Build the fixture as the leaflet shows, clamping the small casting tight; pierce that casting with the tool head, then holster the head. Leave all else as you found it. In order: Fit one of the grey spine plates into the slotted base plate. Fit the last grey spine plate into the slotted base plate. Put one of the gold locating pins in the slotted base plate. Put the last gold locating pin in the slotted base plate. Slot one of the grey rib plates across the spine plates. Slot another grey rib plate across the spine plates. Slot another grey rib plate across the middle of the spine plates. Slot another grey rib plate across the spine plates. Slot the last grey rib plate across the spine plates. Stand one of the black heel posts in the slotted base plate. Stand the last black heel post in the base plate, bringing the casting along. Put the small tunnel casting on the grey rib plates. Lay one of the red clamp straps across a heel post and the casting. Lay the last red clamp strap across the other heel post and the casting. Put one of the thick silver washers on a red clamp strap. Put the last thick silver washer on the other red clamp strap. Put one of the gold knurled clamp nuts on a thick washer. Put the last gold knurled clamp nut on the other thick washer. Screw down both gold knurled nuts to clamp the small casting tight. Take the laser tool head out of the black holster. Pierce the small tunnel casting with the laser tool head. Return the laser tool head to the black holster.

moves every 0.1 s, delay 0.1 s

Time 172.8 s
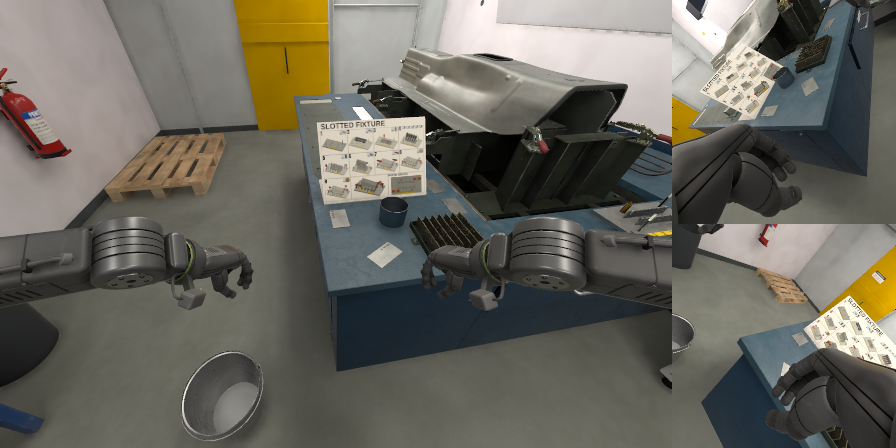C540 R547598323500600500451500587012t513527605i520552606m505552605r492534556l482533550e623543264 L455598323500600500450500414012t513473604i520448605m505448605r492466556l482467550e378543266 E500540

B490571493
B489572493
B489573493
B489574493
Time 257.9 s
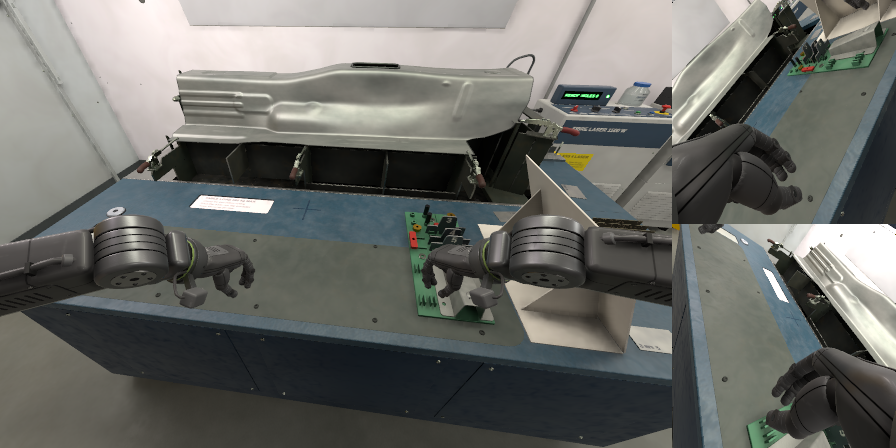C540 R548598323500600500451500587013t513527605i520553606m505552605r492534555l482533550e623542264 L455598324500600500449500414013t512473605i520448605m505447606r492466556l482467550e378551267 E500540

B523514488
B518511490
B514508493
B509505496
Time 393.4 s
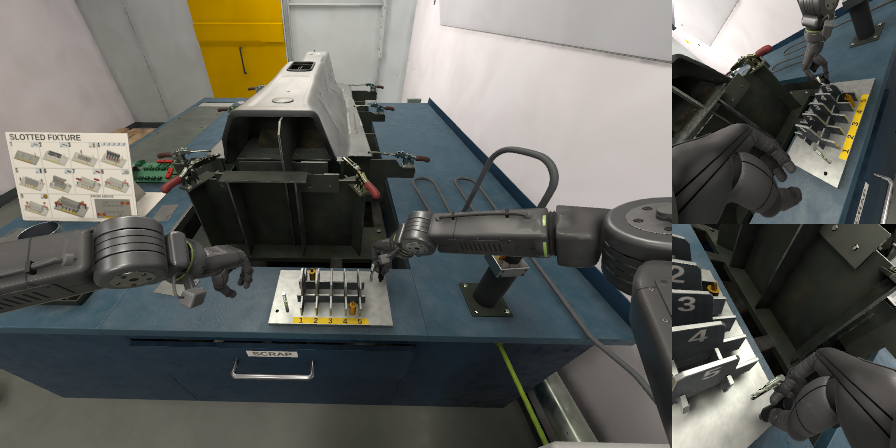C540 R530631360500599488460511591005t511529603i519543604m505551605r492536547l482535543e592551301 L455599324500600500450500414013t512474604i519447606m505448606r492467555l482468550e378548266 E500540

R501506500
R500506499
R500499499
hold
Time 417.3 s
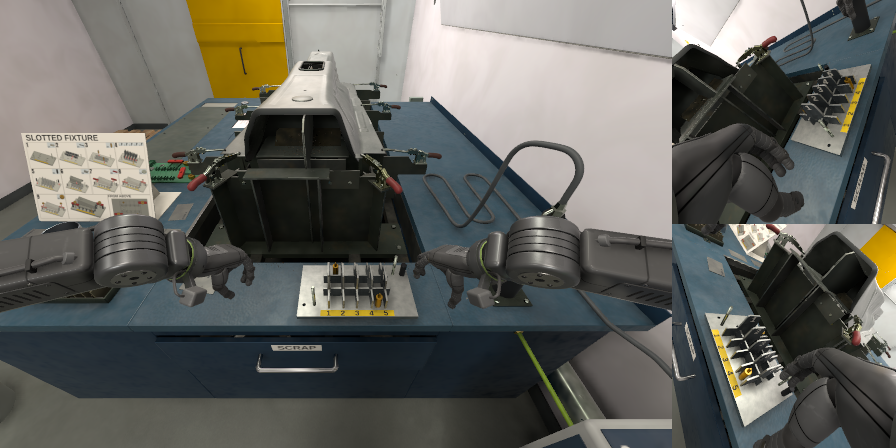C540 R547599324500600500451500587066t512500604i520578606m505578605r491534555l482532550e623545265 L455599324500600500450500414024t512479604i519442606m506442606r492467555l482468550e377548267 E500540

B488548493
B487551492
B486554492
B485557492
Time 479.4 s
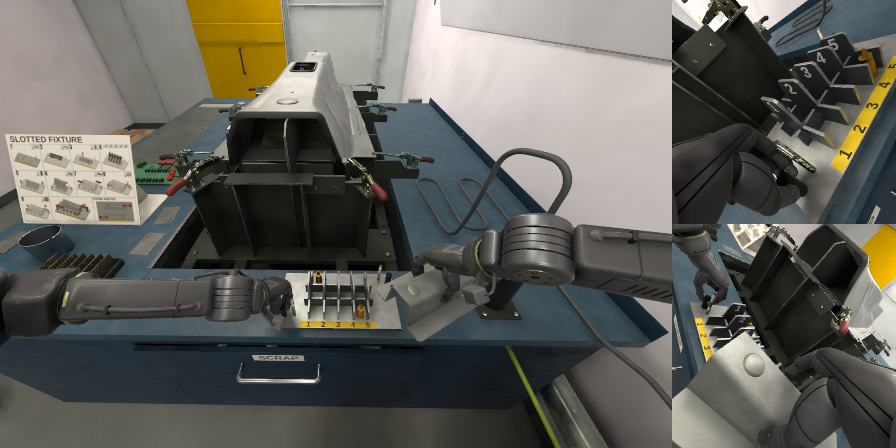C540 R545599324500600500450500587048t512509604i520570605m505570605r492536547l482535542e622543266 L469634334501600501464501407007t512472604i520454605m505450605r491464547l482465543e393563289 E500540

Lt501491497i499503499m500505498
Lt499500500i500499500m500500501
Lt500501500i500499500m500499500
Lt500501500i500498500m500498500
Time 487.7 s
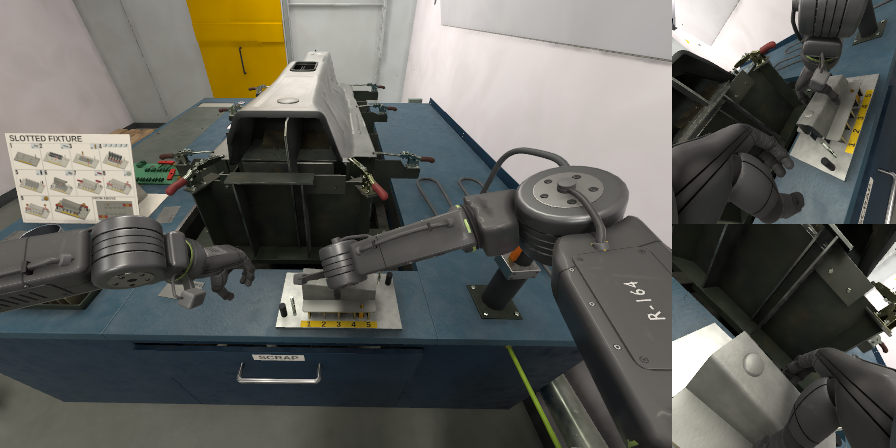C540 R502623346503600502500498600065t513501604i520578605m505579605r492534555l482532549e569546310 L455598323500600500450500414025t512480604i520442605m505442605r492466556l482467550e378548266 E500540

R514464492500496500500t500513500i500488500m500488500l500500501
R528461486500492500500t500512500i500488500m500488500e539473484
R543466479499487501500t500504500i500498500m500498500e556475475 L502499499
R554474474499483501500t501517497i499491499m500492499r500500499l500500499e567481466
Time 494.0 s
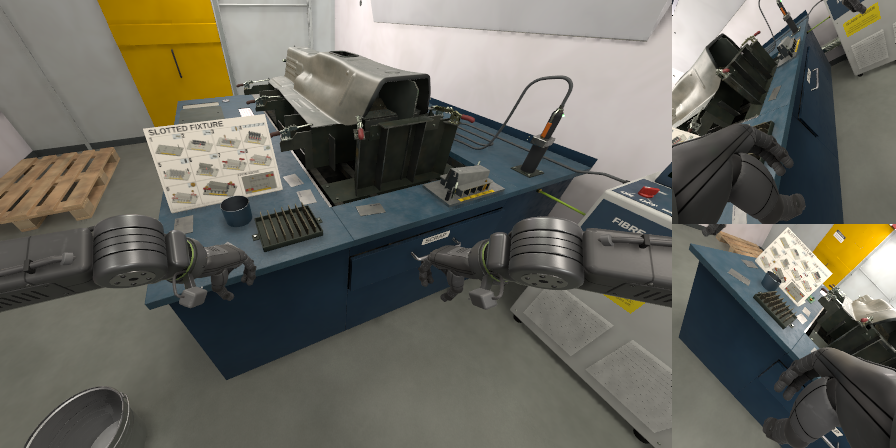C540 R548599323500600500451500587027t512519604i520559605m505559605r492534556l482533550e623542264 L455598324500600500450500414028t512481604i520440605m505440605r492466556l482467550e378548267 E500540

B488524493
B491520494
B493515495
L501500500500501501500 B494511497
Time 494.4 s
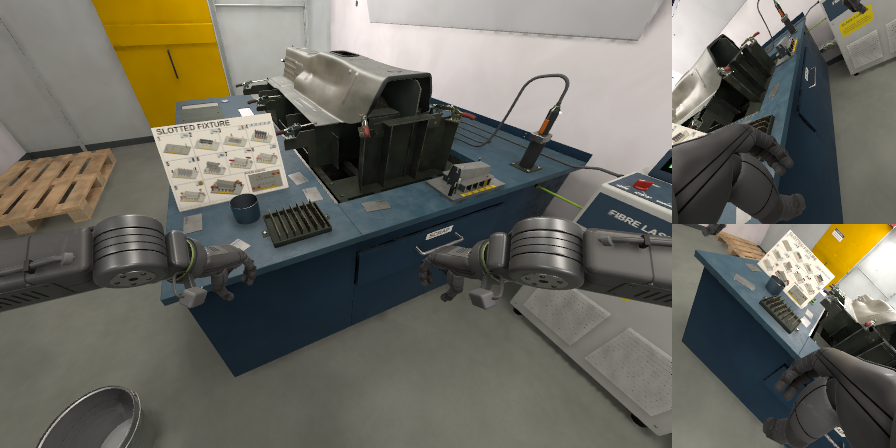C540 R548599323499600500451500587027t512519604i520559605m505559605r492534556l482533550e623542264 L455598324500600500450500414028t512481604i520440605m505440605r492466556l482467550e377548267 E500540

B496507498
hold
L501499499 B499503499
B497506498
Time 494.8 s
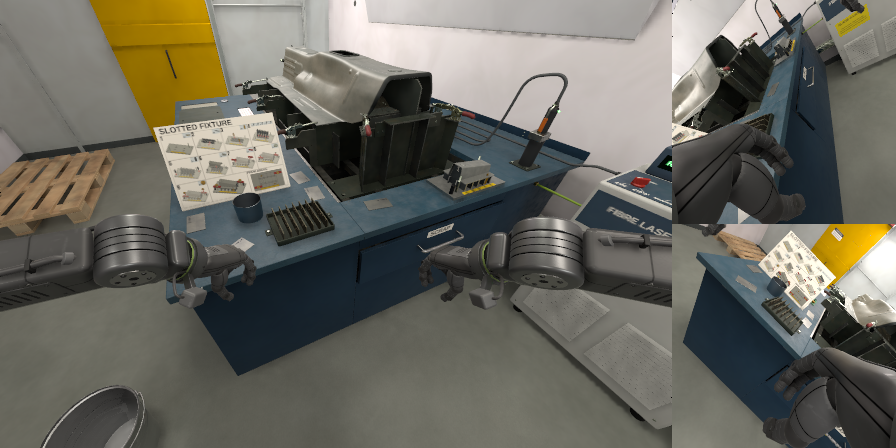C540 R547599323499600500451500587027t512519604i520559605m505559605r492534556l482533550e623542264 L455598324500600500449500414028t512481604i520440605m505440605r492466556l482467550e378548267 E500540

B495510497
B493515496
B491520494
B488524493
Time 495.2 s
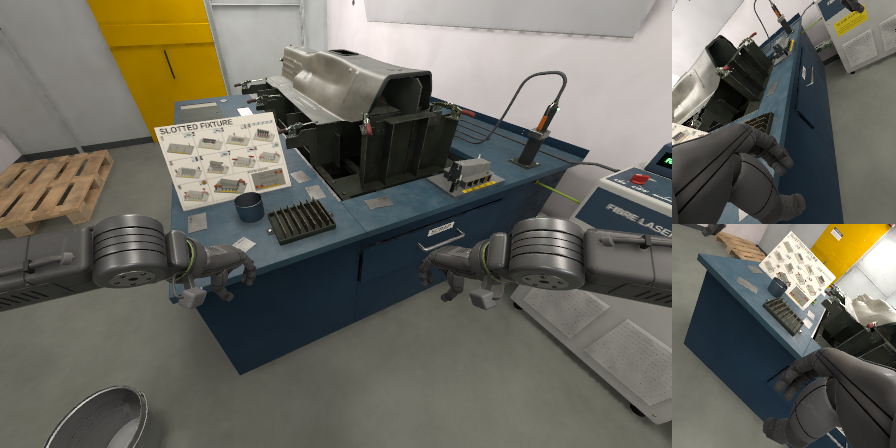C540 R547599323499600500451500587027t512519604i520559605m505559605r492534556l482533550e621542263 L455598324499600500449500414028t512481604i520440605m505440605r492466556l482467550e376548266 E500540

B486527492
B485531491
B483535489
B481539488
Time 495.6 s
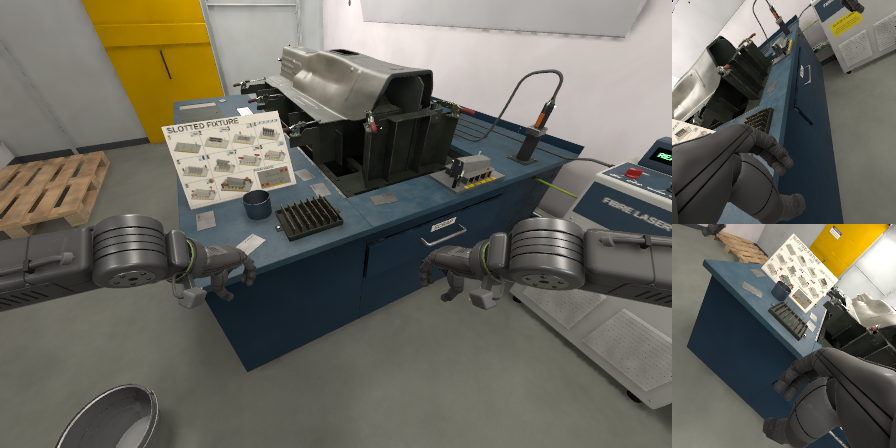C540 R547599323499600500451500587027t512519604i520559605m505559605r492534556l482533550e621542262 L455598324499600500449500414028t512481604i520440605m505440605r492466556l482467550e375548266 E500540

B480542487
B479546486
B477549485
B475552485
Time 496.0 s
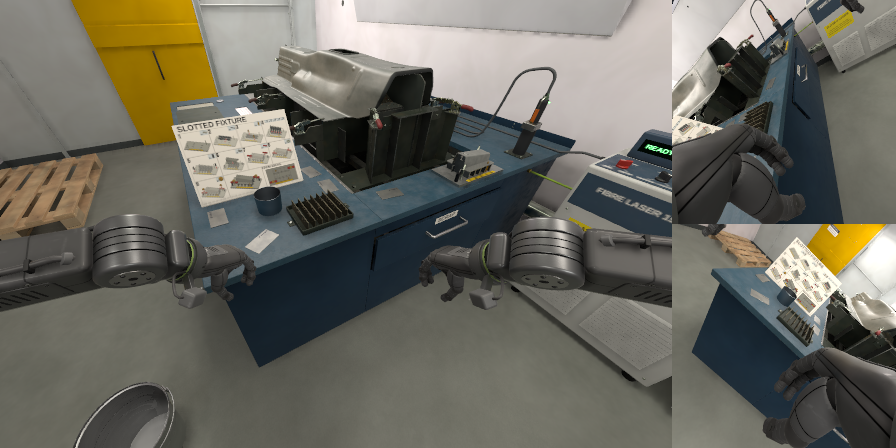C540 R547599323499600500451500587027t512519604i520559605m505559605r492534556l482533550e620542262 L455598324499600500449500414028t512481604i520440605m505440605r492466556l482467550e375548266 E500540

B473555484
B473557483
B472559482
B471562482
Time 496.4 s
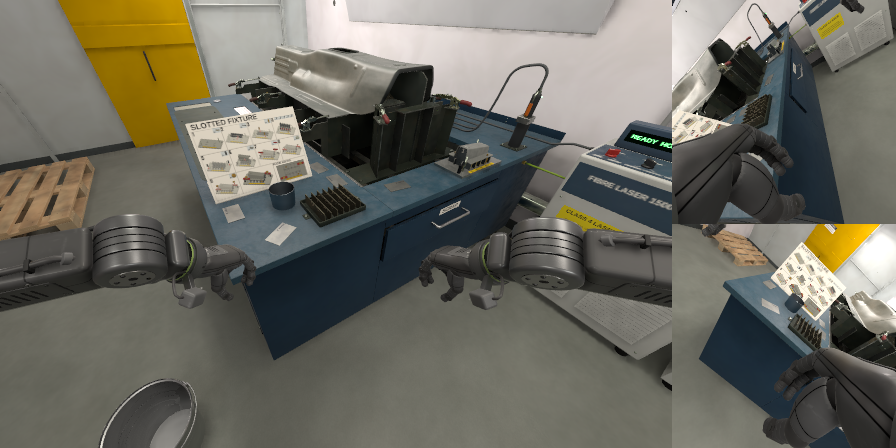C540 R547599323499600500451500587027t512519604i520559605m505559605r492534556l482533550e620542262 L455598324499600500449500414028t512481604i520440605m505440605r492466556l482467550e374548266 E500540

B470564481
B469565480
B469566480
B468567480
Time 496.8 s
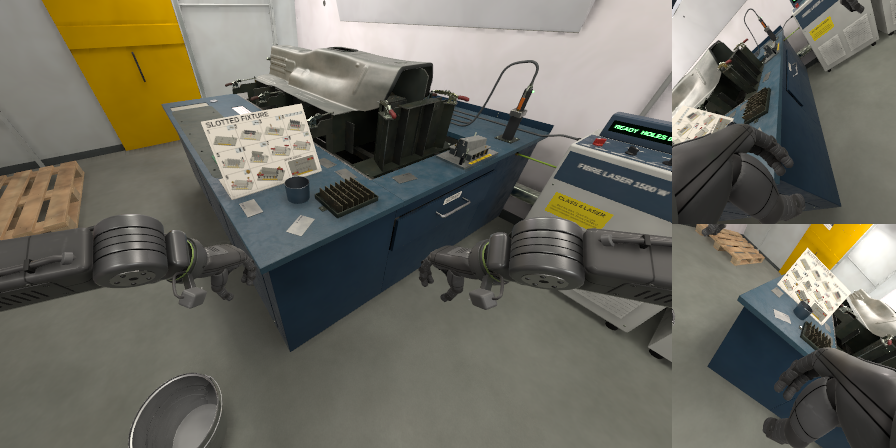C540 R547599323499600500451500587027t512519604i520559605m505559605r492534556l482533550e620542261 L455598324499600500449500414028t512481604i520440605m505440605r492466556l482467550e374548266 E500540

B468568480
B468569479
B468569479
B467568480
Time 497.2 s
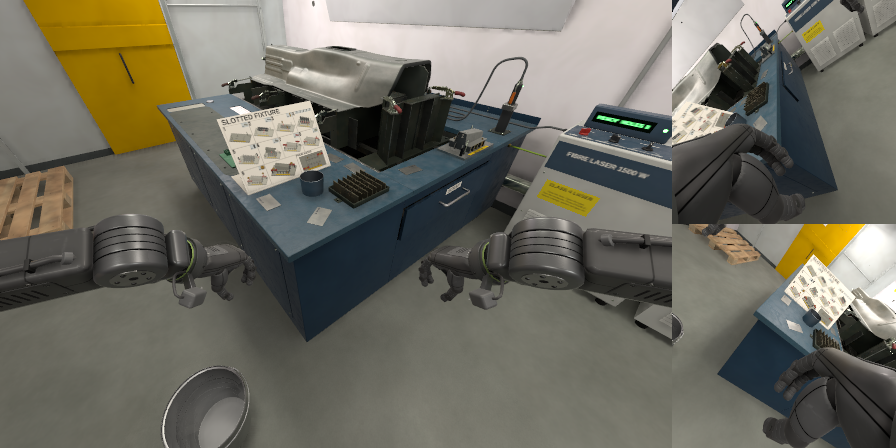C540 R547599323499600500451500587027t512519604i520559605m505559605r492534556l482533550e619542261 L455598324499600500449500414028t512481604i520440605m505440605r492466556l482467550e374548266 E500540

B468568480
B468568480
B469567480
B469565480
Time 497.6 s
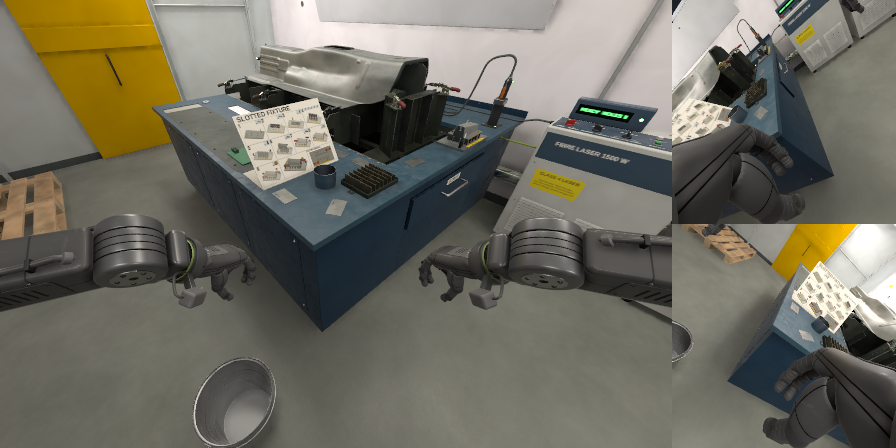C540 R547599323499600500451500587027t512519604i520559605m505559605r492534556l482533550e620542262 L455598324499600500449500414028t512481604i520440605m505440605r492466556l482467550e374548266 E500540

B470563481
B471562481
L501499499 B472560482
B472558483
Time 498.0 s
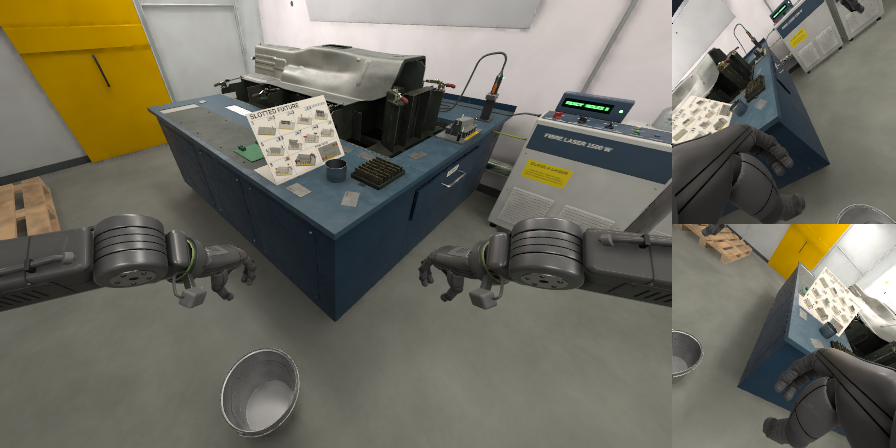C540 R547599323499600500451500587027t512519604i520559605m505559605r492534556l482533550e620542262 L455598324499600500449500414028t512481604i520440605m505440605r492466556l482467550e375548267 E500540

B473555484
B475553484
B477550485
B478547486
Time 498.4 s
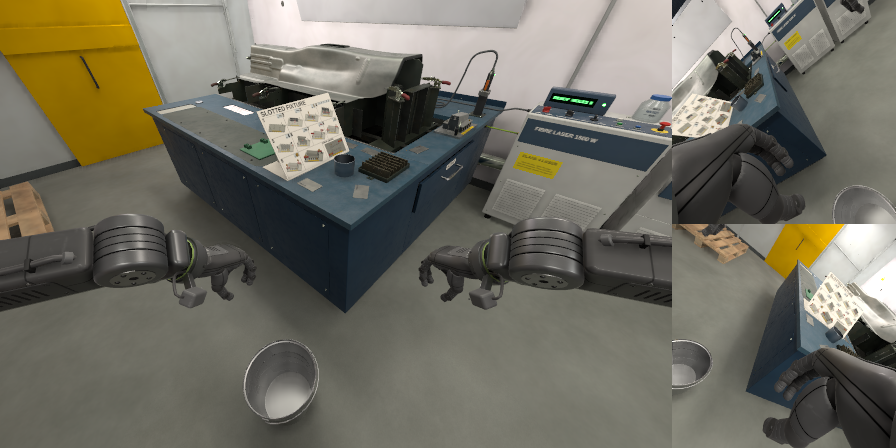C540 R547599323499600500451500587027t512519604i520559605m505559605r492534556l482533550e621542263 L455598324499600500449500414028t512481604i520440605m505440605r492466556l482467550e375548267 E500540

B479543487
B481539488
B483536489
B484533490
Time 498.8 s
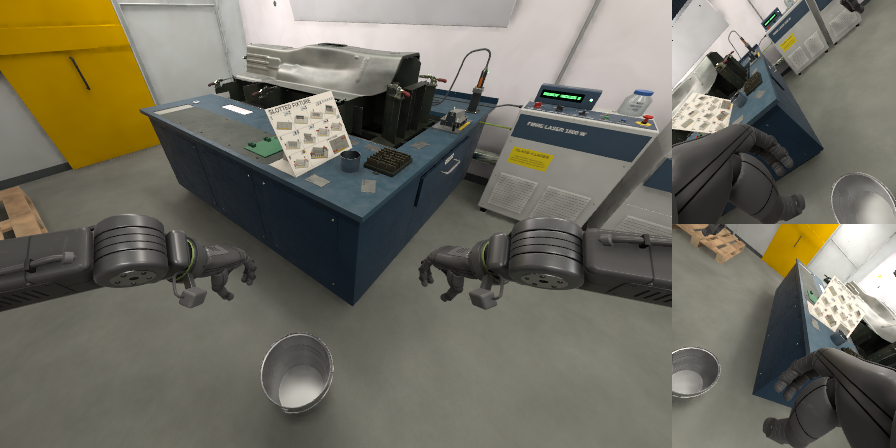C540 R548599323500600500451500587027t512519604i520559605m505559605r492534556l482533550e622542263 L455598324500600500449500414028t512481604i520440605m505440605r492466556l482467550e376548267 E500540

B486529491
B488524493
B490520494
B492516495
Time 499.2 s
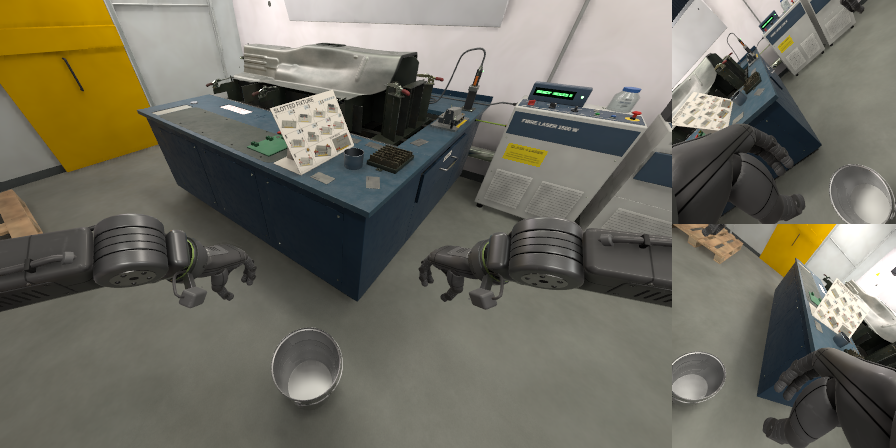C540 R548599323500600500451500587027t512519604i520559605m505559605r492534556l482533550e623542264 L455598324500600500449500414028t512481604i520440605m505440605r492466556l482467550e377548267 E500540

B495512496
B497507498
B498503499
hold
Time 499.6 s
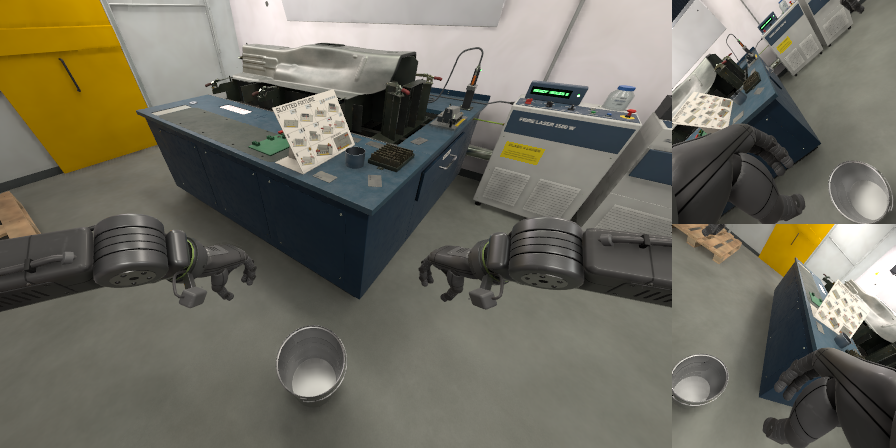C540 R548599323500600500451500587027t512519604i520559605m505559605r492534556l482533550e623542264 L455598324500600500449500414028t512481604i520440605m505440605r492466556l482467550e378548267 E500540

hold
hold
hold
hold
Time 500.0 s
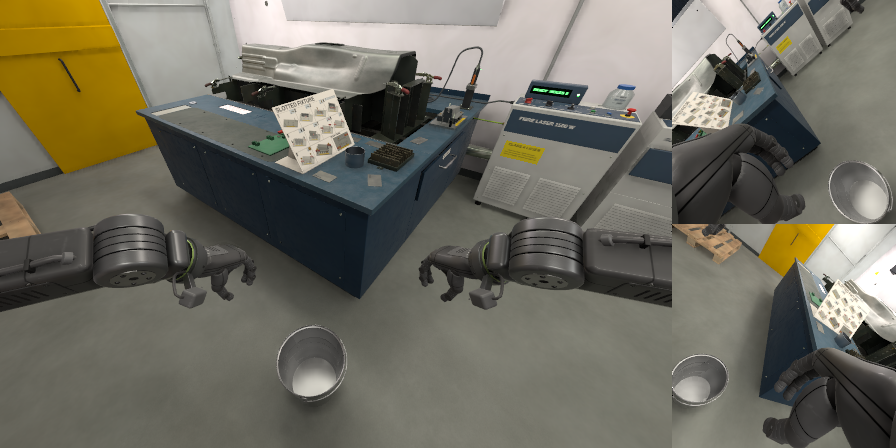C540 R547599323499600500451500587027t512519604i520559605m505559605r492534556l482533550e623542264 L455598324499600500449500414028t512481604i520440605m505440605r492466556l482467550e377548267 E500540

B501503499
B502507496
B503513493
B504519490
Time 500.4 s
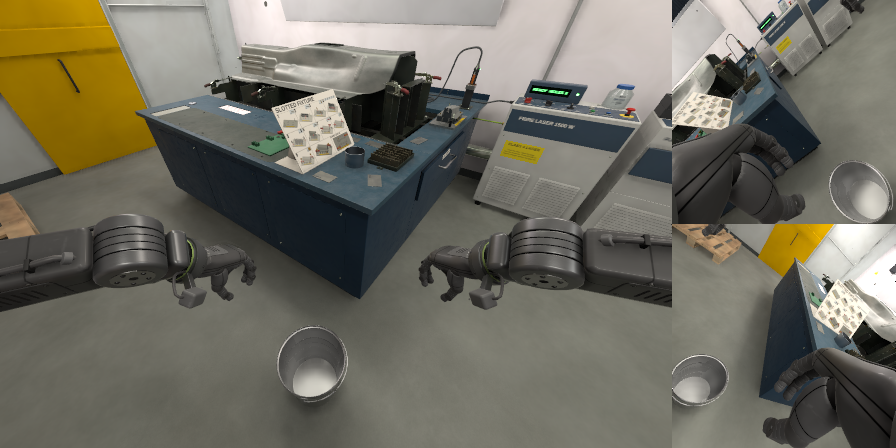C540 R547599323499600500451500587027t512519604i520559605m505559605r492534556l482533550e621542264 L455598324499600500449500414028t512481604i520440605m505440605r492466556l482467550e376548268 E500540

B506525487
B508531484
B509536481
B510541478
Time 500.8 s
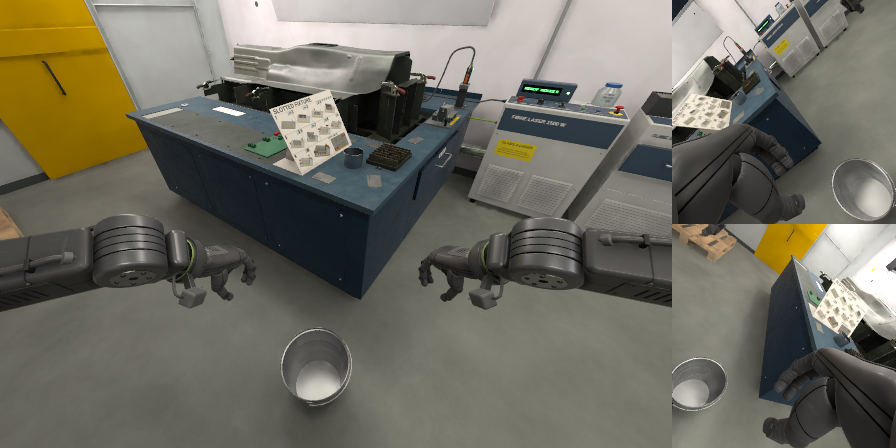C540 R547599323499600500451500587027t512519604i520559605m505559605r492534556l482533550e621542264 L455598324499600500449500414028t512481604i520440605m505440605r492466556l482467550e375548269 E500540

B511545476
B512549474
B514554472
B515558470
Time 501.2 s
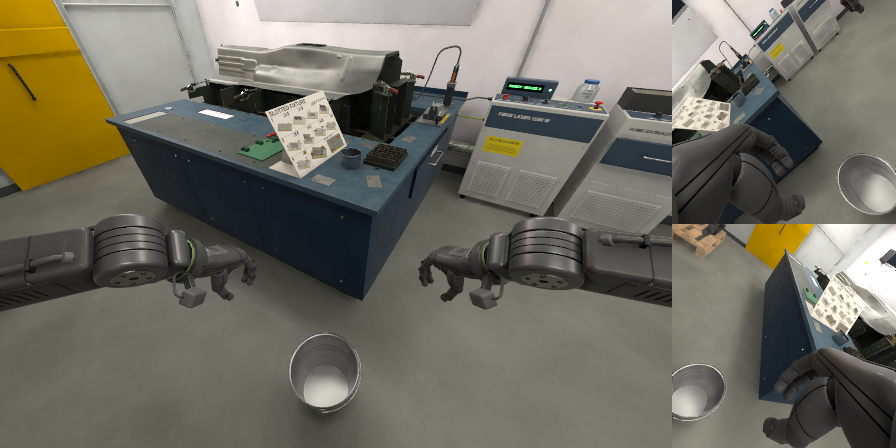C540 R547599323499600500451500587027t512519604i520559605m505559605r492534556l482533550e622542264 L455598324499600500449500414028t512481604i520440605m505440605r492466556l482467550e377548267 E500540

B516561468
B517564466
B518566465
B518568464
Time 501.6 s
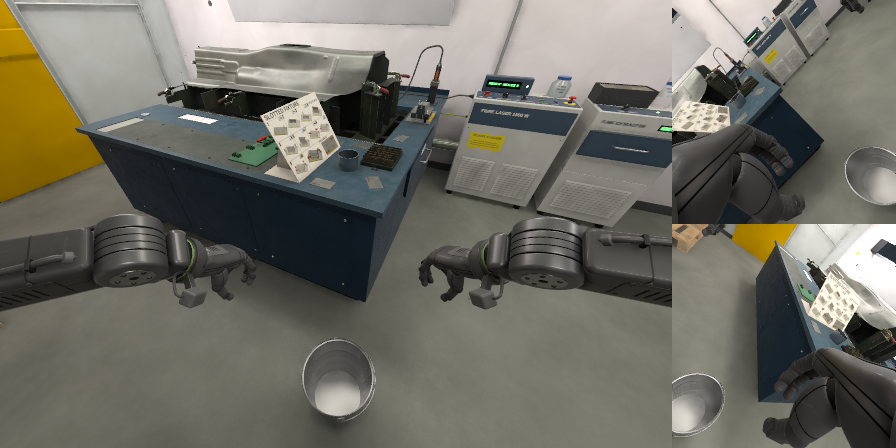C540 R547599323499600500451500587027t512519604i520559605m505559605r492534556l482533550e620542264 L455598324499600500449500414028t512481604i520440605m505440605r492466556l482467550e374548270 E500540

B518570463
B519571462
B519572462
B519572462
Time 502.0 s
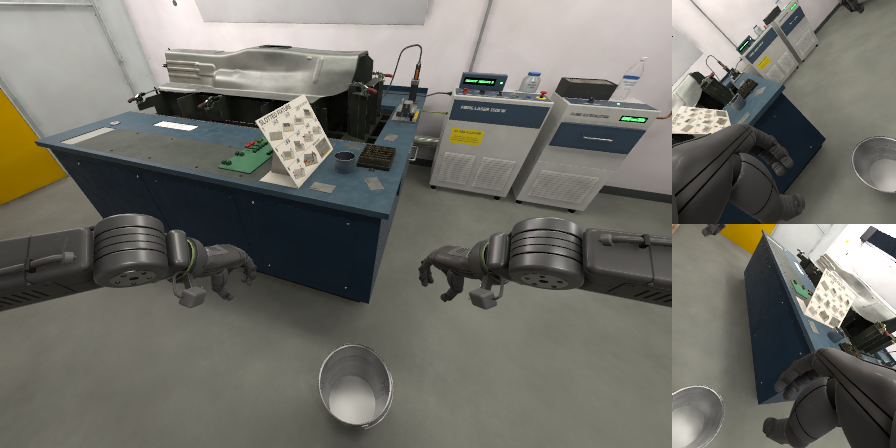C540 R547599323499600500451500587027t512519604i520559605m505559605r492534556l482533550e620542264 L455598324499600500449500414028t512481604i520440605m505440605r492466556l482467550e374548270 E500540

B519572462
B519571462
B519570463
B518568464
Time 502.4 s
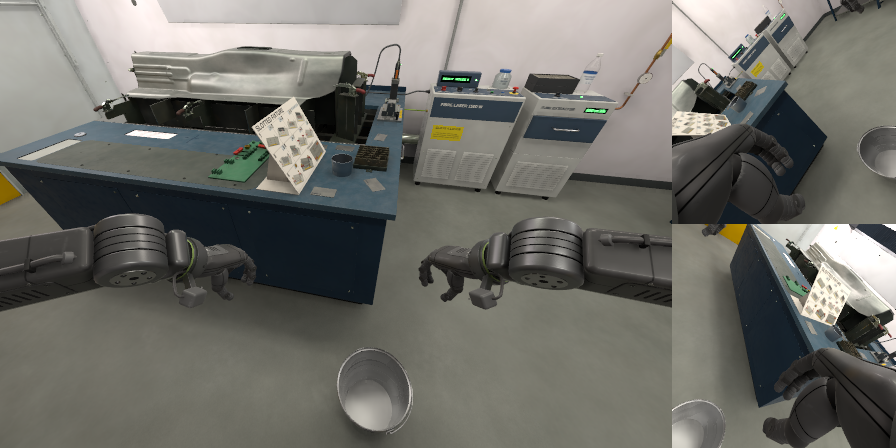C540 R547599323499600500451500587027t512519604i520559605m505559605r492534556l482533550e620542264 L455598324499600500449500414028t512481604i520440605m505440605r492466556l482467550e375548270 E500540

B517566465
B517564466
B516561468
B515557470
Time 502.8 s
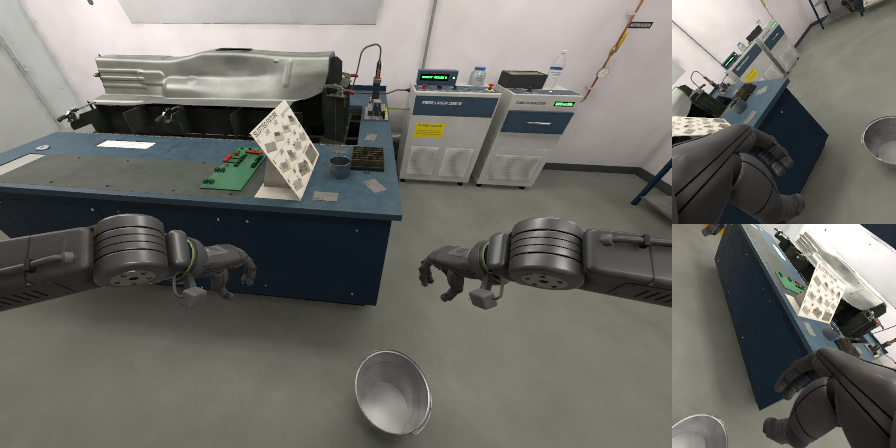C540 R547599323499600500451500587027t512519604i520559605m505559605r492534556l482533550e620542264 L455598324500600500449500414028t512481604i520440605m505440605r492466556l482467550e375548269 E500540

B514553472
B513549474
B511545476
B510540479
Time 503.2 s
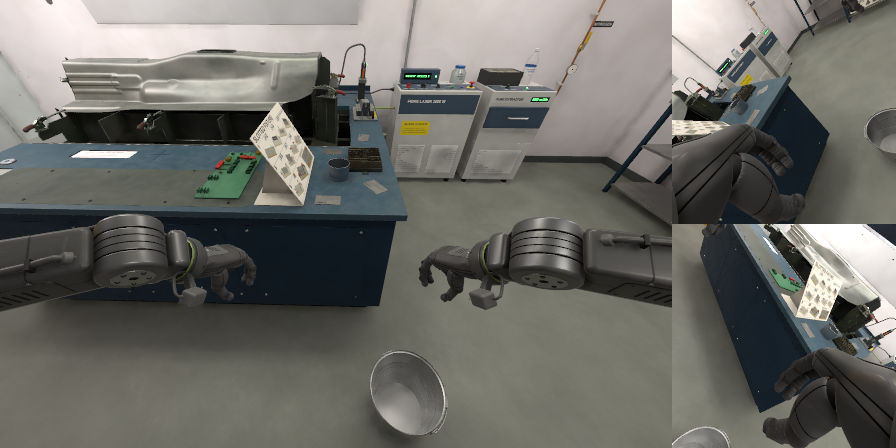C540 R548599323500600500451500587027t512519604i520559605m505559605r492534556l482533550e621542263 L455598324500600500449500414028t512481604i520440605m505440605r492466556l482467550e376548268 E500540

B508535482
B507530484
B506525487
B505519490
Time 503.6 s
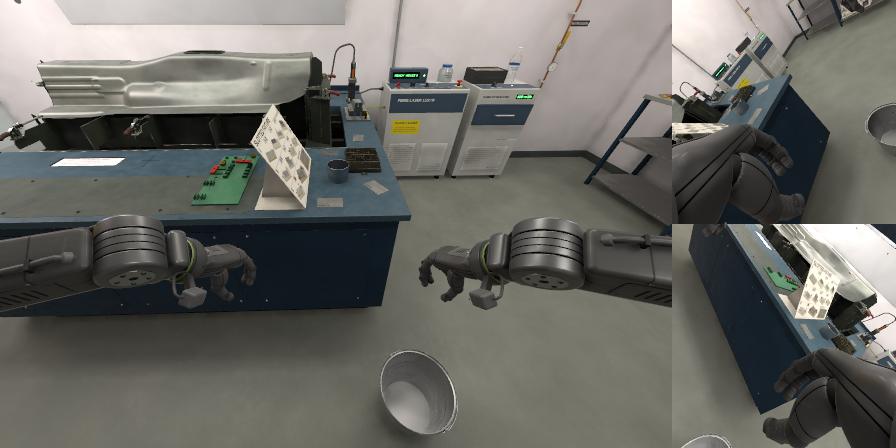C540 R548599323500600500451500587027t512519604i520559605m505559605r492534556l482533550e622542264 L455598324500600500449500414028t512481604i520440605m505440605r492466556l482467550e377548268 E500540

B503513493
B501507496
B501503498
B501504498
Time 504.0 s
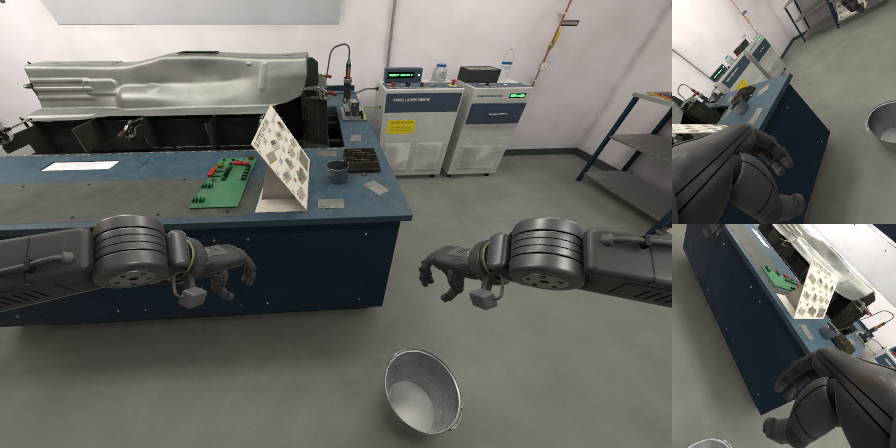C540 R548599323500600500451500587027t512519604i520559605m505559605r492534556l482533550e623542264 L455598324500600500449500414028t512481604i520440605m505440605r492466556l482467550e378548267 E500540

B502510495
B504516492
B506522489
B507527487
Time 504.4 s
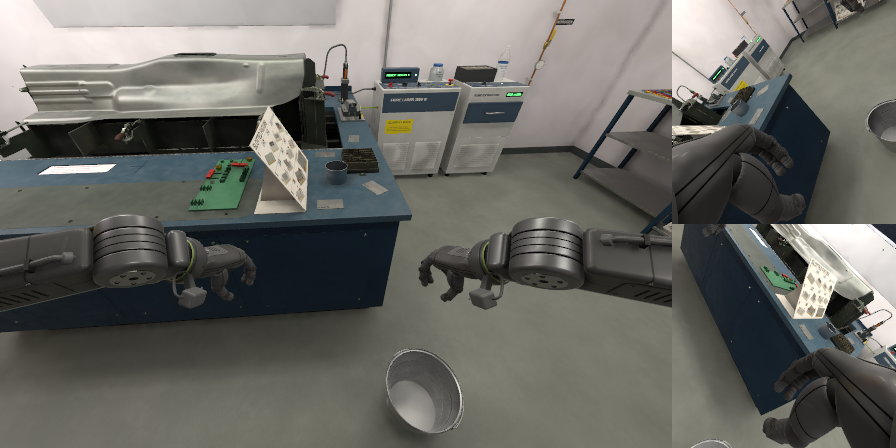C540 R547599323499600500451500587027t512519604i520559605m505559605r492534556l482533550e621542264 L455598324499600500449500414028t512481604i520440605m505440605r492466556l482467550e376548268 E500540

B507532484
B509537481
B511542478
B512547476
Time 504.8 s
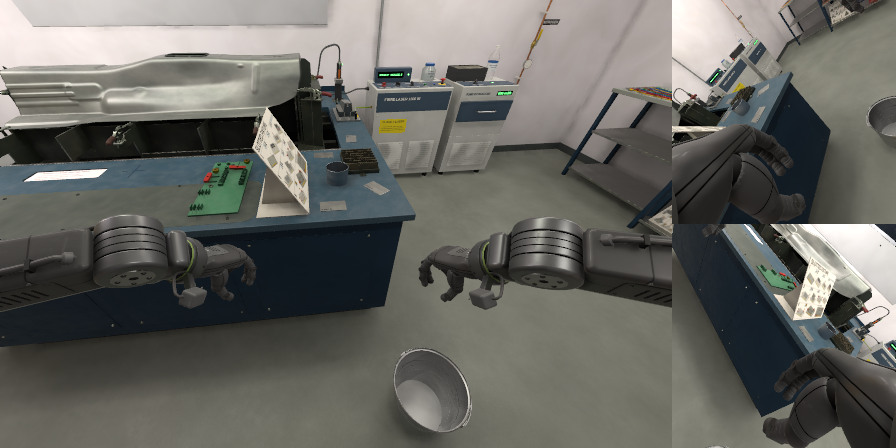C540 R547599323499600500451500587027t512519604i520559605m505559605r492534556l482533550e620542264 L455598324499600500449500414028t512481604i520440605m505440605r492466556l482467550e375548269 E500540

B513551474
B514555471
B515558469
B516561468
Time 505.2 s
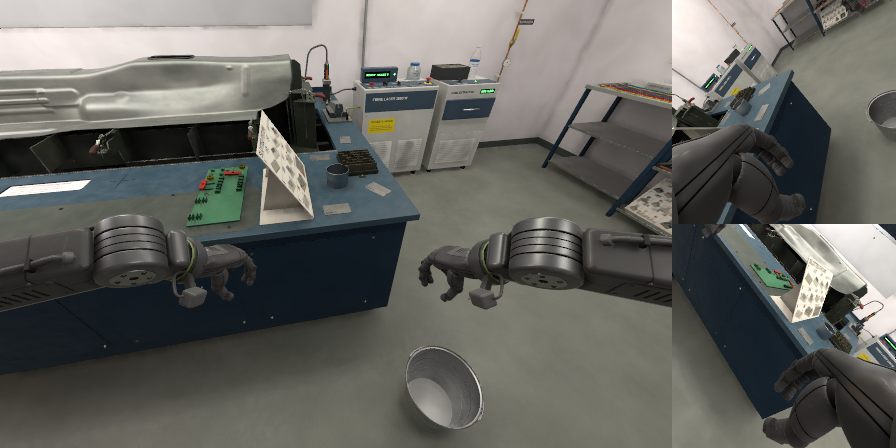C540 R547599323499600500451500587027t512519604i520559605m505559605r492534556l482533550e620542264 L455598324499600500449500414028t512481604i520440605m505440605r492466556l482467550e375548269 E500540

B517564467
B517567466
B518569465
B519570464
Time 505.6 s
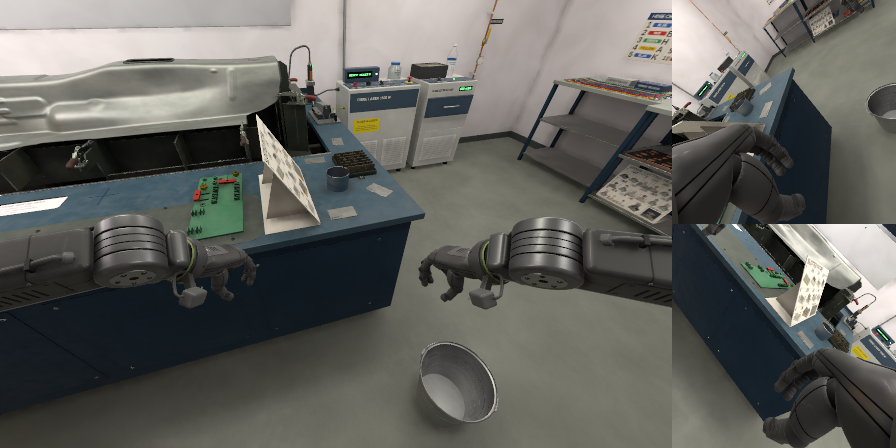C540 R547599323499600500451500587027t512519604i520559605m505559605r492534556l482533550e619542263 L455598324499600500449500414028t512481604i520440605m505440605r492466556l482467550e374548270 E500540

B519571463
B519572463
B519572463
B519572463
